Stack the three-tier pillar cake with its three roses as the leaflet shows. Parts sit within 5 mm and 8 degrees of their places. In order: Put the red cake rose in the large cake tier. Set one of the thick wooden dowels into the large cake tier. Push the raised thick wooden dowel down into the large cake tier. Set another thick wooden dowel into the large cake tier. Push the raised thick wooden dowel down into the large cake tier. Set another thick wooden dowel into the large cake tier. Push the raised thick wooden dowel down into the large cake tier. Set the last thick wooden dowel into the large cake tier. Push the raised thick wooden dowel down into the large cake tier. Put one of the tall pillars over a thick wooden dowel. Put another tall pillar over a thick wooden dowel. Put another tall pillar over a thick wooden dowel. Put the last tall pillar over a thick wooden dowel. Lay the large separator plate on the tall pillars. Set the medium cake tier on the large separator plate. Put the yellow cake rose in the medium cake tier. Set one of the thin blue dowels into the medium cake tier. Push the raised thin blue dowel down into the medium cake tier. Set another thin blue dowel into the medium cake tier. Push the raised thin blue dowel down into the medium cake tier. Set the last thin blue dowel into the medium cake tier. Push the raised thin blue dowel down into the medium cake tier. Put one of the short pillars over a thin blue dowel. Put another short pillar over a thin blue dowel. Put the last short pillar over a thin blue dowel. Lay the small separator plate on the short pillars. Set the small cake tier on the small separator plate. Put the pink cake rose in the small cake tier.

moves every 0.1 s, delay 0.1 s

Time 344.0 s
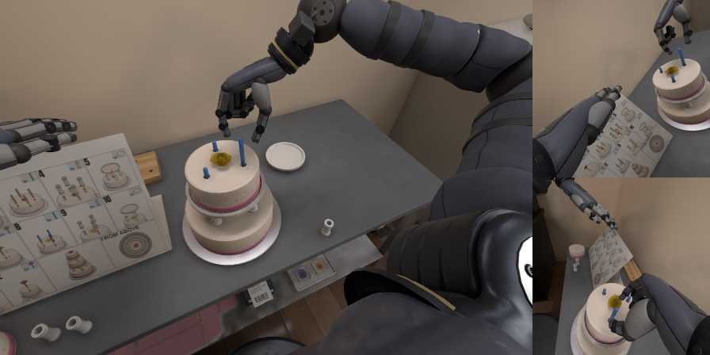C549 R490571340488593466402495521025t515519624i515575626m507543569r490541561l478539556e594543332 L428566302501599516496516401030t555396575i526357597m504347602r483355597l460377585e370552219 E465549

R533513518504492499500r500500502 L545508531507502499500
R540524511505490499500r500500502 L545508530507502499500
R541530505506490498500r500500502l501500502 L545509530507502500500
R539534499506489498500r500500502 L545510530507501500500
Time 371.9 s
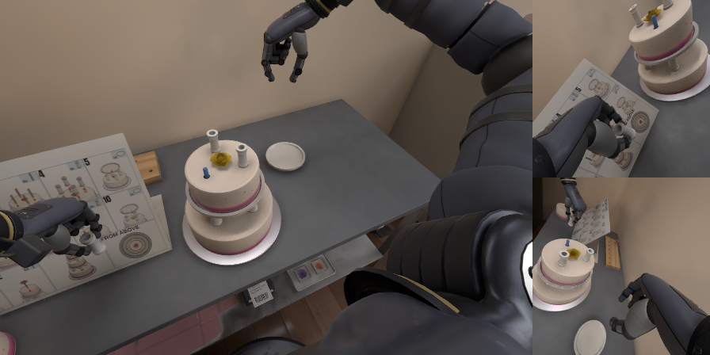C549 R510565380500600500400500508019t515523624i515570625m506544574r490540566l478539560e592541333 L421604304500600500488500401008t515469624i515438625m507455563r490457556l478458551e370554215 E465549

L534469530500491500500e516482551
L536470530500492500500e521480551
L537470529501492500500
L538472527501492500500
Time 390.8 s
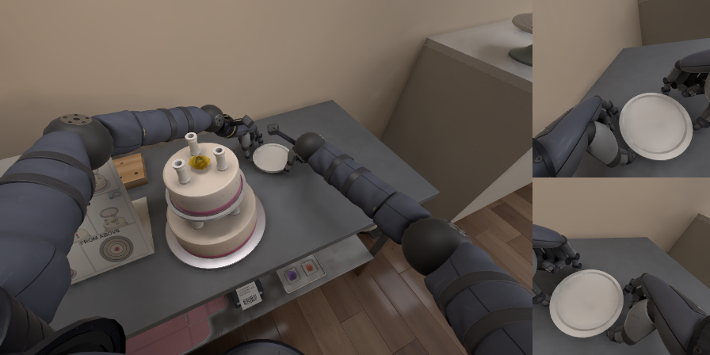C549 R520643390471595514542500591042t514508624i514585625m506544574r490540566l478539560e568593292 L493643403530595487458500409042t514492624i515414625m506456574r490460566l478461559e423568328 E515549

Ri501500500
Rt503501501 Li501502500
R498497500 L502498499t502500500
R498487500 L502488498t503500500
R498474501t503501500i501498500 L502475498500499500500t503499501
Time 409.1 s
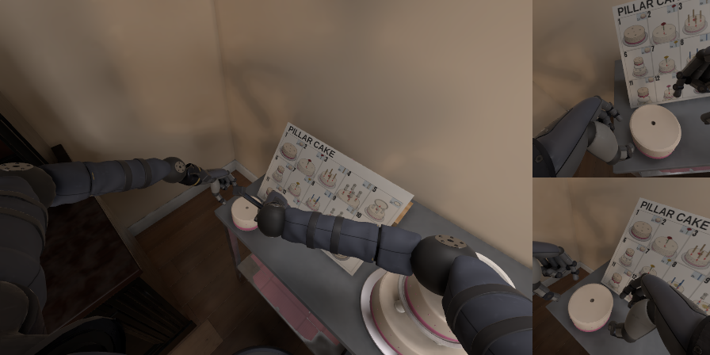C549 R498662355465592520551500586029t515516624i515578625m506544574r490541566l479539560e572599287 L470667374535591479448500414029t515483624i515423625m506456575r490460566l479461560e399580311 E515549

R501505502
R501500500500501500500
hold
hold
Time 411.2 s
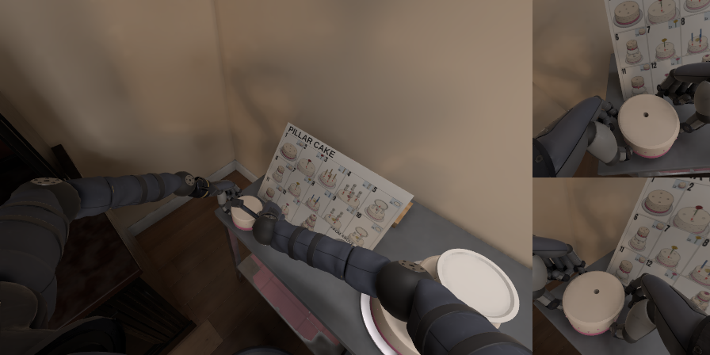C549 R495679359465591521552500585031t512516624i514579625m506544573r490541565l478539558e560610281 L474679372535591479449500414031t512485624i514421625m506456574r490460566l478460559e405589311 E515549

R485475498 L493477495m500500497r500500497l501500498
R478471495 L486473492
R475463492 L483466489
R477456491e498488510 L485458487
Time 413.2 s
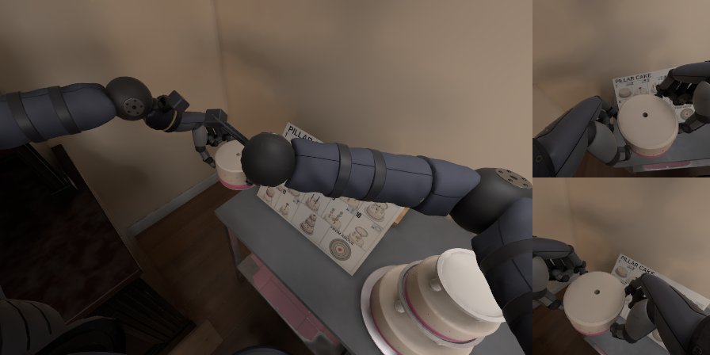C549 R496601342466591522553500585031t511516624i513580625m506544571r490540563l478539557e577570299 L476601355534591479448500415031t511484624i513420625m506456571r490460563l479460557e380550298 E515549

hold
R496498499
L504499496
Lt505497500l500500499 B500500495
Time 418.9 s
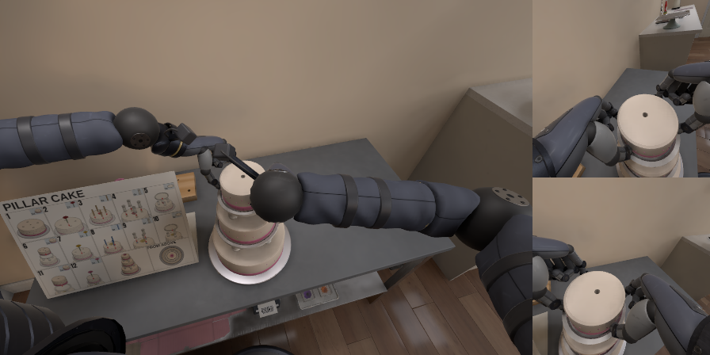C549 R498611334466591521552500585031t512516624i513580625m506544570r490540563l478539557e581577296 L477611347535591479448500414031t511484624i513420625m506456571r490460563l479460556e379552297 E515549

hold
R502498498t503502500i501497500 L499500499t504498500i501503500
R507497495t501500500i500499500e507494499 L495499502t501500500i500501500
R510493493500499500500t499499500i499501500e511493498 L492496505t499501500i500499500
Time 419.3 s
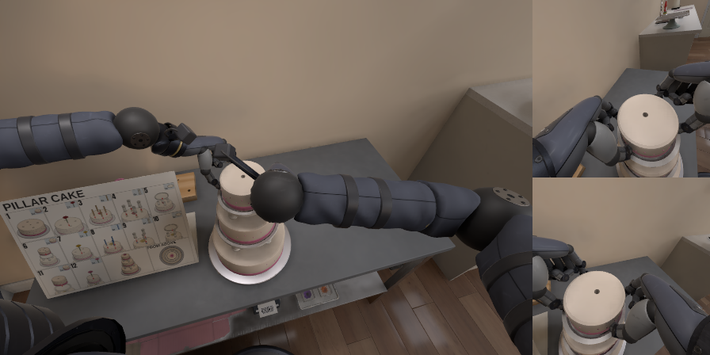C549 R498611334465591521552500585031t512516624i513580625m506544570r490540563l478539557e582577296 L477611347535591478448499414031t512484624i513420625m506456571r490460563l479460556e379552297 E515549

R514488492499497499500t499496500i500503500 L490491506501501501500t498503500i500496500
R524478491499494497500t501496500m500500502r500500502l500500501 L489478503503504504500t500504500i500497500m500500502r500500502l500500502
R533470491498491496500i501501500m500500503l500500502 L489464500505507507500t502503500i501499500
R541467490498489495500t502499500i501500500m500500503 L491456497507509509500t503502500m500500503r500500502
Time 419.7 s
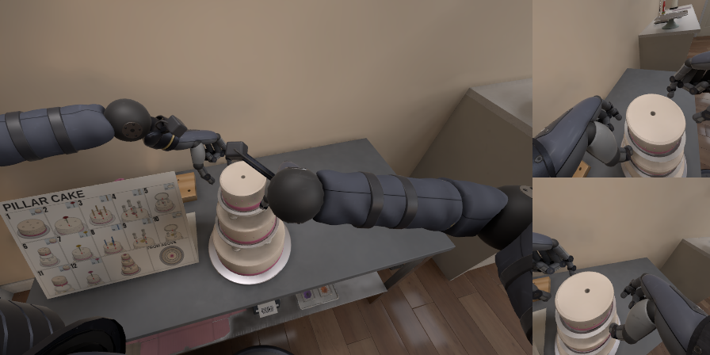C549 R505606331466592519548500588034t512513624i514581625m506544570r490540563l478539557e589574294 L473607349532592479446500416034t511486624i514418625m506456571r490460563l479460557e378552294 E515549

R544469489497487495500m500500502r500500502e546474477 L493454494507510511500r500500502l500500502
R546472488497486494500l501500501e547475471 L494454493508511511500i501500500
R546474489498485493500m500500501e546478466 L493455493509511510500
R546475489498484493500 L493455492509510510500e502485500
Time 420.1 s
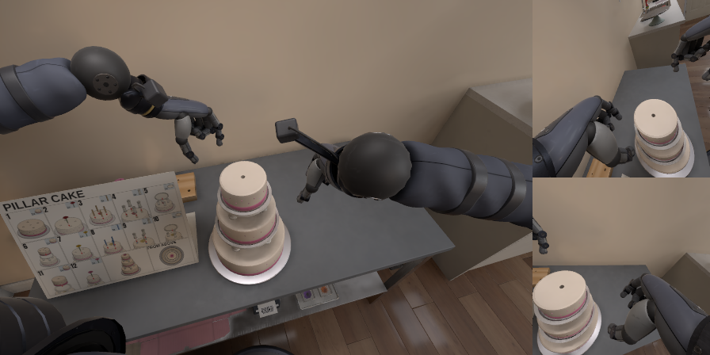C549 R523593326471595510532500595035t514512624i514581625m506543574r490540566l478539559e608563284 L468588348516598486434500425035t514488624i514418625m506456574r490460566l479461559e377548293 E515549

R547475489498484493500 L493455491508510509500
R548476489499484493500 L494462492507508507500
R548478488499484492500 L495473493505506505500
R548478488500484492500 L497485497
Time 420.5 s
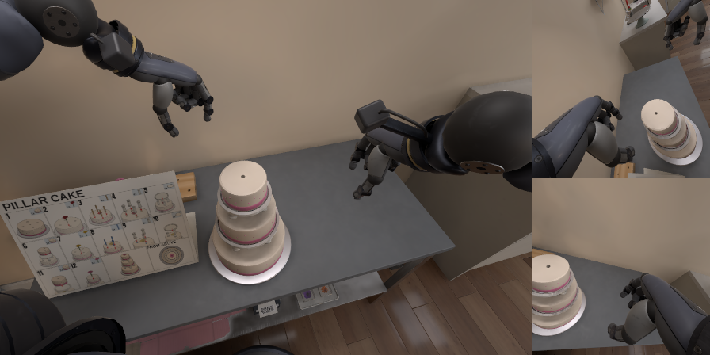C549 R544582321479598502509500600035t514512624i514581625m506543574r490540566l479539559e625556266 L465569345502600497425500434036t514488624i515418625m506456574r490460566l478461560e378542293 E515549

R548479489500484493500
R548480489500485493500
R549481489501486493500 L500500500
R549482488501487494500
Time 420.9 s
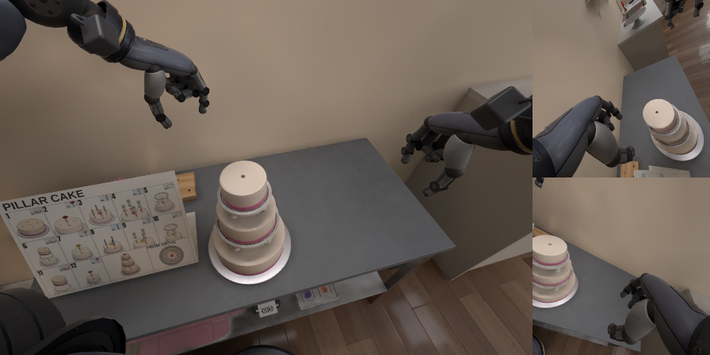C549 R565573316490599499486500599035t514512624i514581625m506544574r490540566l479539559e634553247 L464565344500600499423500436036t514488624i515418625m506456574r490460566l478461560e378541293 E515549

R548483488501488494500
R541487490501490495500e505496469
R532492492501493496500
R518497496500496498500
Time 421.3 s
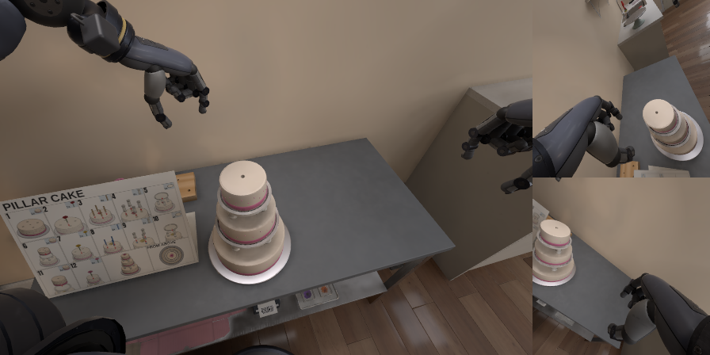C549 R585566311498600500469500595035t514512624i514581625m506544574r490540566l479539559e638552231 L464565344500600499423500436036t514488624i515418625m506456574r490460566l478461560e378541293 E515549

R506499499
hold
hold
hold
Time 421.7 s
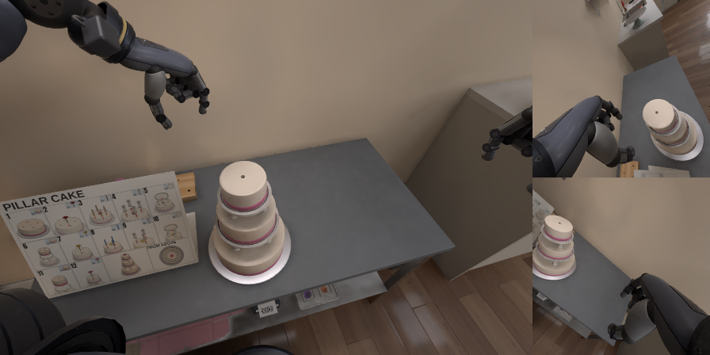C549 R589565310500600500466500594035t514512624i514581625m506544574r490540566l479539559e638552228 L464566344500600499423500436036t514488624i515418625m506456574r490460566l478461560e378541293 E515549

hold
Lt501501501i500499501m500500501
Lt501506502i502493502m499499512
Lt501514501i505485501m499489532
Lt500520499i506482499m499461547
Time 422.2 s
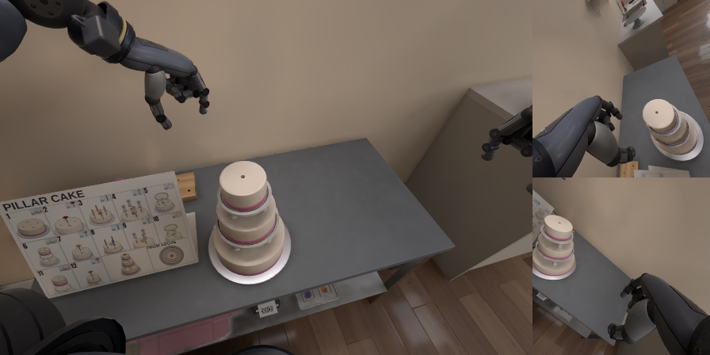C549 R589565310500600500466500594035t514512624i514581625m506544574r490540566l479539559e638552228 L464566344500600499423500436038t515490625i515416626m506457577r490460566l478461560e378541293 E515549

Lt500518498i507483497m501441538
Lm501453519
Lm501471503
Lm500489500
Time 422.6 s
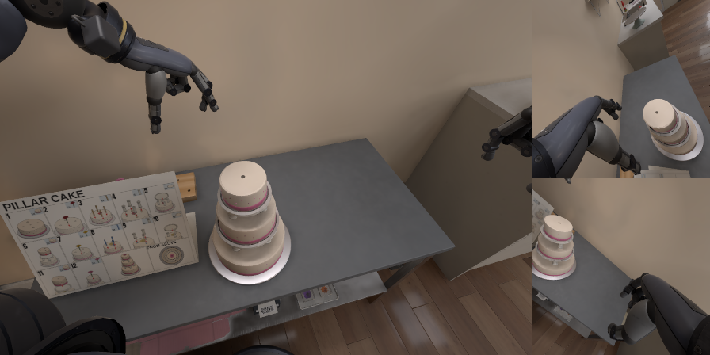C549 R589565310500600500466500594035t514512624i514581625m506544574r490540566l479539559e638552228 L464566344500600499423500436096t515511623i523395624m506405626r490460566l478461560e378541293 E515549

Lm500494500
hold
Lt500496501i500503501m500501499
L493504503500498500500t500486501i500514501m500510499
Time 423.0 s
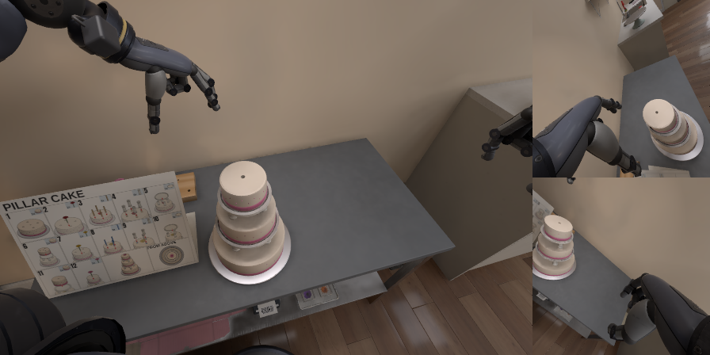C549 R589565310500600500466500594035t514512624i514581625m506544574r490540566l479539559e638552228 L464566344500600499423500436096t515512623i524394624m506394626r490460566l478461560e378541293 E515549

L482510508501495501500t500485501i500516501m500512500
L472518513501491501500t500487500i500513500m500512500
L465526516501488501500t500491500m500512500
L462531518501485501500t500494500i500506500m500510500
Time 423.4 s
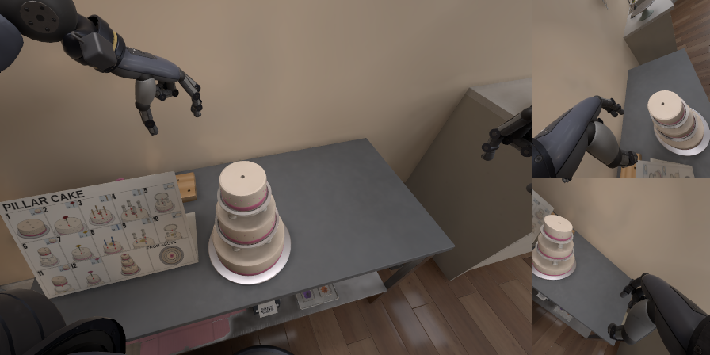C549 R589565310500600500466500594035t514512624i514581625m506544574r490540566l479539559e638552228 L455571348499600500429500429072t515496624i524411625m506407625r490460566l478461560e375544289 E515549

L461533518502484502500t500495500i500504500m500501500r500500499l500500499
L462533517502483502500t500499500i500502500m500501500r499500500l501500500
L463533517502482503500t500498500i500501500m500502500
L465533517501482503500t500501500m500501500r500500501
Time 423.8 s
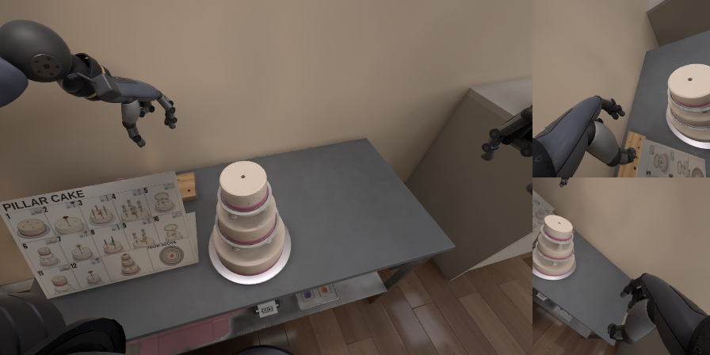C549 R589565310500600500466500594035t514512624i514581625m506544574r490540566l479539559e638552228 L439585356497600502448500414062t515491624i524415625m506412625r490460566l479461559e371551281 E515549

L466532517501482502500t500498500i500502500
L466532516501482502500t500501500i500501500m500502500
L466531515501482503500
L467531515501482503500t500501500
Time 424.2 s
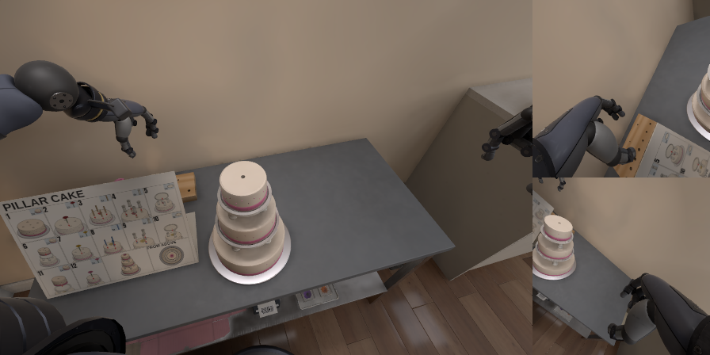C549 R589565310500600500466500594035t514512624i514581625m506544574r490540566l479539559e638552228 L424599363493600501473499404060t515490624i524416625m506414625r490460566l479461560e369553277 E515549

L469530516501482503500
L469531516501482503500
L468531516501482503500
L468531515500482503500
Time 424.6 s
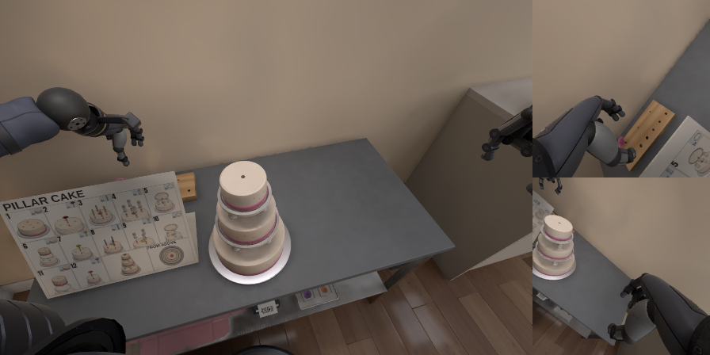C549 R589565310500600500466500594035t514512624i514581625m506544574r490540566l479539559e638552228 L410613370489599500500500400060t515491624i524416625m506416625r490460566l479461560e370554279 E515549

L468531515500482503500
Re499500500 L468532516500482503500e509499520
L467533516499482503500e510499523
L467534516499482503500e512502525
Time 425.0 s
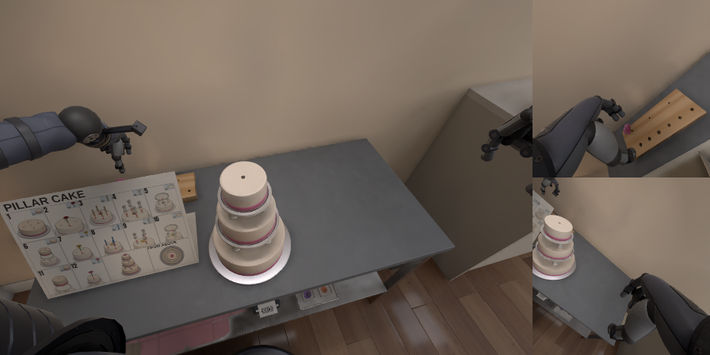C549 R589566310500600500466500594035t514512624i514581625m506544574r490540566l479539559e638553228 L396627376485599495526499404060t515491624i524416625m506416625r490460566l479461560e373555285 E515549

L466536517500482503500e515505527
L465536517500482503500
L465536517499483502500
L466537516499484502500
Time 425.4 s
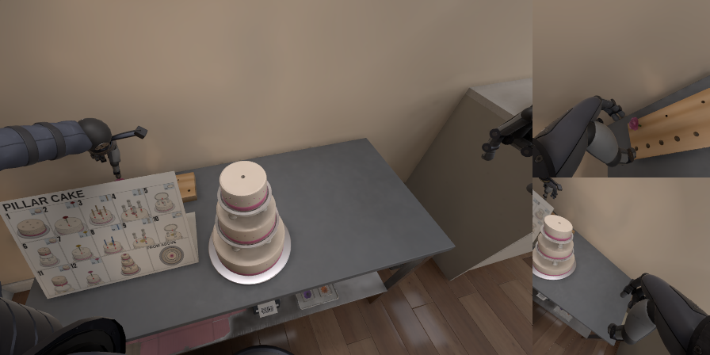C549 R589565310500600500466500594035t514512624i514581625m506544574r490540566l479539559e638552228 L381642383484598490551500414060t515491624i524416625m506416625r490460566l479461560e379556296 E515549

L468538516499485502500
L473535513499488502500
L481529510500491501500
L489518506500495501500
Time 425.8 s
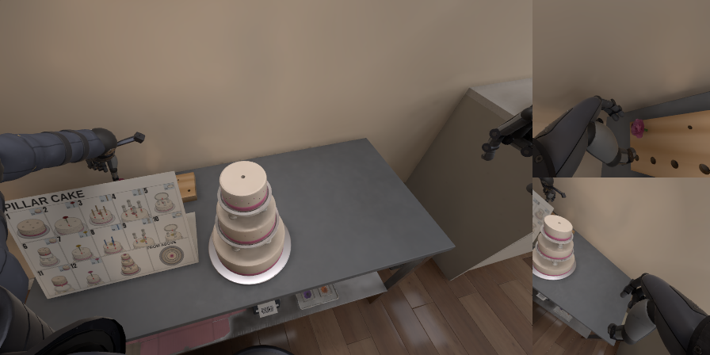C549 R589565310500600500466500594035t514512624i514581625m506544574r490540566l479539559e638552228 L368657389484598485567499426060t515491624i524416625m506416625r490460566l479461560e390565309 E515549

R500500499 L496507502
hold
hold
hold
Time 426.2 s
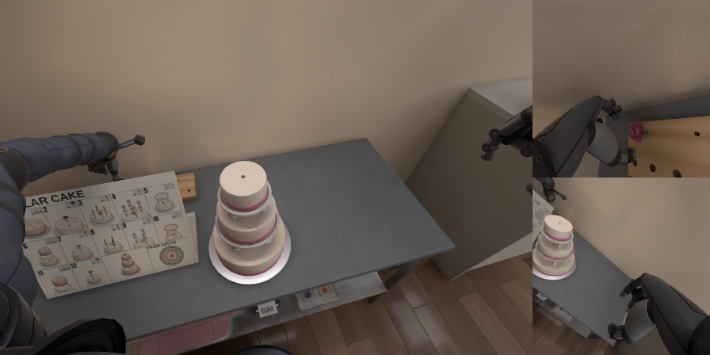C549 R589565310500600500466500594035t514512624i514581625m506544574r490540566l479539559e638552228 L366660390484597484569500428060t515491624i524416625m506416625r490460566l479461560e395569312 E515549

hold
hold
hold
L501511500t500498500i500502500m500502500
L501522501t500495500i500505500m500505500
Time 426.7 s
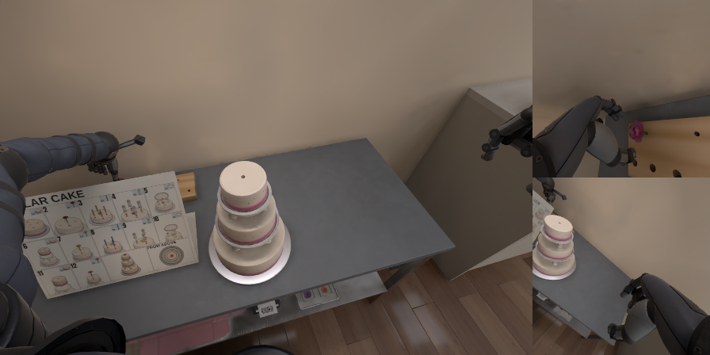C549 R589565310500600500466500594035t514512624i514581625m506544574r490540566l479539559e638552228 L366661390484597484569500428060t515491624i524416625m506416625r490460566l479461560e395569312 E515549

L501527501i500505500
L500524501t500495500i500505500m500505500
L500514500t500496500i500505500m500505500
Lt500496500i500505500m500505500
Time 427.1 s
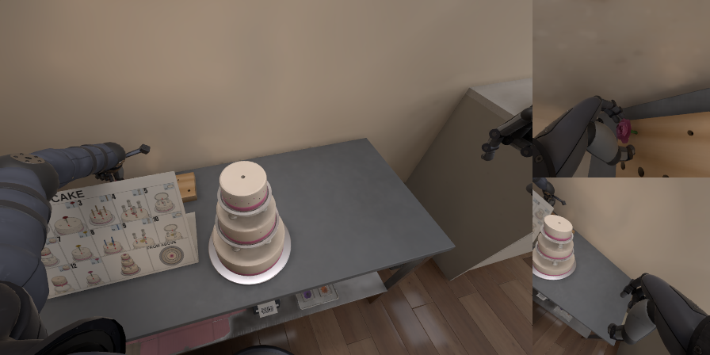C549 R589565310500600500466500594035t514512624i514581625m506544574r490540566l479539559e638552228 L367671390484597484569500428049t515485624i524422625m506422625r490460566l479461560e401577314 E515549

L500500499t500496500i500505500m500505500
Lt500496500i500505500m500505500
Lt500496500i500504500m500505500
Lt500496500i500504500m500505500
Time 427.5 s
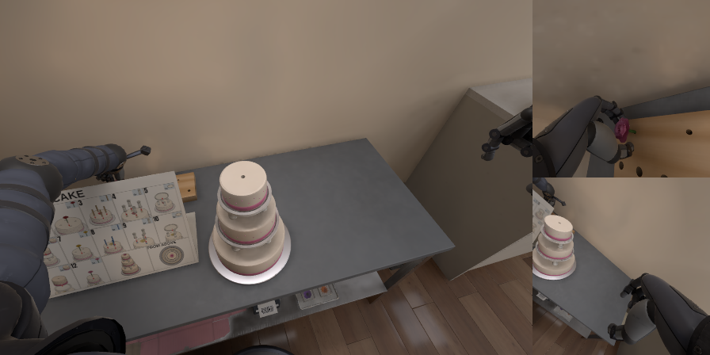C549 R589565310500600500466500594035t514512624i514581625m506544574r490540566l479539559e638552228 L367672391484597484569500428038t515481624i524428625m506428625r490460566l479461560e402579314 E515549

Lt500496500i500504500m500505500
Lt500496500i500504500m501505500
Lt500495500i500504500m501505500
Lt500495500i500504500m500505500
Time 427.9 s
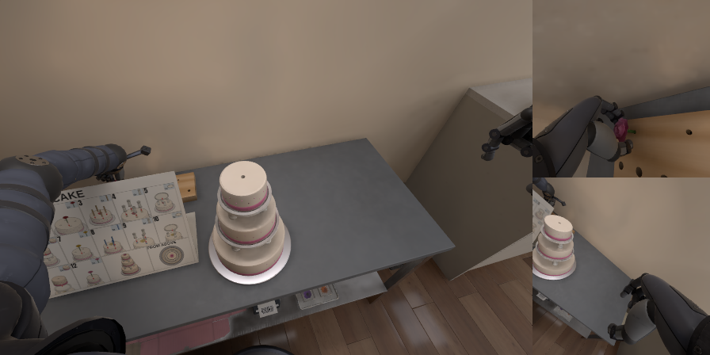C549 R589565310500600500466500594035t514512624i514581625m506544574r490540566l479539559e638552228 L367672391484597484569500428028t515477625i524433625m506434625r490460566l479461560e402579314 E515549

Lt500495500i500505500m500505500
Lt499498500i500505500m500505500
Lt499500500i500499500m500505500
Lm500506500
